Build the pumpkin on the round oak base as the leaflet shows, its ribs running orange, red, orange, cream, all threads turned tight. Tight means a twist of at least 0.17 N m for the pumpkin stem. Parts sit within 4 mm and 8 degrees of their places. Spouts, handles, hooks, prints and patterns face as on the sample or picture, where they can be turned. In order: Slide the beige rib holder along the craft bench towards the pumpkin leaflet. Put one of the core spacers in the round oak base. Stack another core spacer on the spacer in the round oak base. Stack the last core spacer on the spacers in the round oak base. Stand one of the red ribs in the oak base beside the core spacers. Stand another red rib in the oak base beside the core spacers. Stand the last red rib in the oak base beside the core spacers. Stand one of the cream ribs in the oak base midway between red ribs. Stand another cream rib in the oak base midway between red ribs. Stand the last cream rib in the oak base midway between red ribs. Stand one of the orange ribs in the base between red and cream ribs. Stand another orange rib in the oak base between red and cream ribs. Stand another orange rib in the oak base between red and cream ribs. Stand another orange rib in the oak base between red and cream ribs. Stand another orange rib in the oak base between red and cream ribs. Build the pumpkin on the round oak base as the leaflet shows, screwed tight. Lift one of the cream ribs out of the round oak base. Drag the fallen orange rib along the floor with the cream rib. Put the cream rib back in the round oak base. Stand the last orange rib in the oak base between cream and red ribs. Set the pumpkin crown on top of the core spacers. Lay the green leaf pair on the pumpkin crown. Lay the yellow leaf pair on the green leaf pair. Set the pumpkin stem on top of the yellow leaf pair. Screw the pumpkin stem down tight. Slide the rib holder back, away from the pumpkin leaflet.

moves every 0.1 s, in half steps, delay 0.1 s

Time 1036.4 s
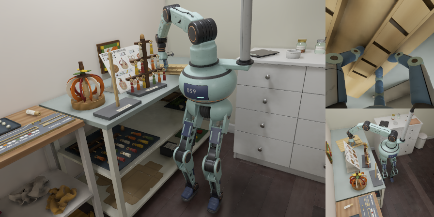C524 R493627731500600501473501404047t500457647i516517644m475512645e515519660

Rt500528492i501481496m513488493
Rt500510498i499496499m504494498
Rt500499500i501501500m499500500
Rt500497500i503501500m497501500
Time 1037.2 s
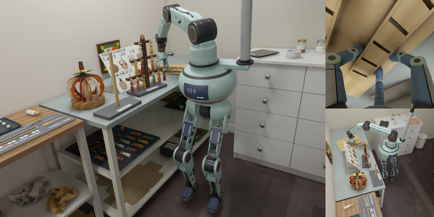C524 R493626731500600501475501403062t500449647i523521644m469517645e515519660

Rt500505500i508500501
Rt500507500i501497501
R500500500
Rm500501500
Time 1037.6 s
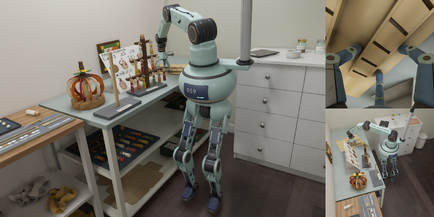C524 R493627731500600501476501403082t500450647i542525647m458523646e515519660

R500498500
R500490500
R500480500
R500472500
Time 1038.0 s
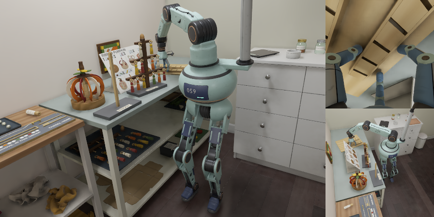C524 R493624731500600501476501403081t500451647i542525647m458524646e515517660

R500468500
R500470500
R500476500
R500486500
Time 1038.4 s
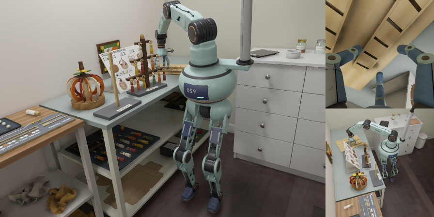C524 R493618731500600501476501403081t500451647i542525647m458524646e515513659

R500496500
hold
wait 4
R500502500
hold
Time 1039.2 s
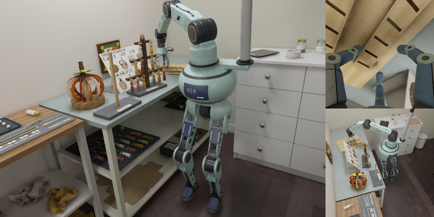C524 R493618731500600501475501403081t500451647i542525647m458524646e515513659

hold
hold
R500484500
R502466500
R507446497
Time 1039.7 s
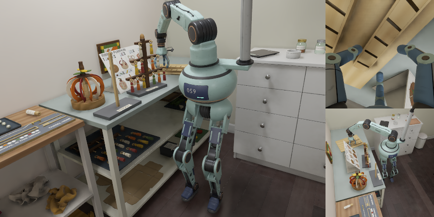C524 R493616731500600501475501403081t500451647i542525647m458524646e516511658

R513434491
R520430486
R525434483498500500500
R529438480
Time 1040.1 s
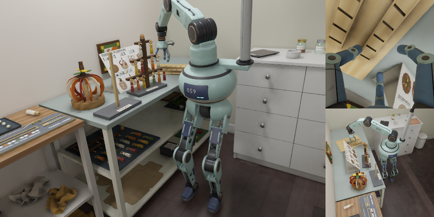C524 R496604730500600501475501403081t500451647i542525647m458524646e518502655

R531446480
R527458483
R520474486
R511488492
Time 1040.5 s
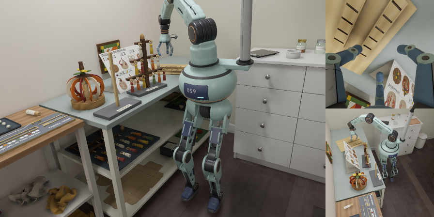C524 R503591725499600500475500403081t500451647i542525647m458524646e522489650

hold
hold
R500500502
hold
R500500500
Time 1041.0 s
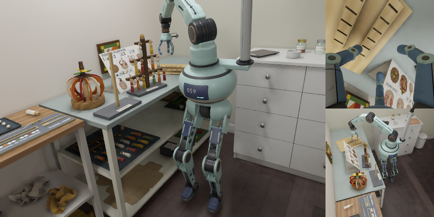C524 R503590724500600500475500403081t500451647i542525647m458524646e522489649

hold
hold
hold
hold
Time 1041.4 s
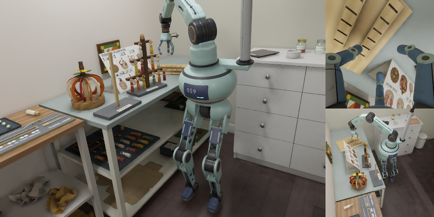C524 R503590724500600500475500403081t500451647i542525647m458524646e522489649

hold
hold
hold
hold
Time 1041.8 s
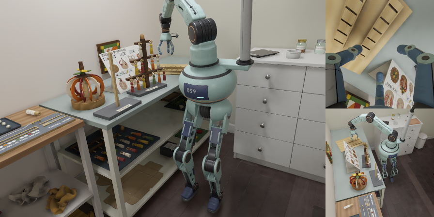C524 R503590724500600500475500403081t500451647i542525647m458524646e522489649

done
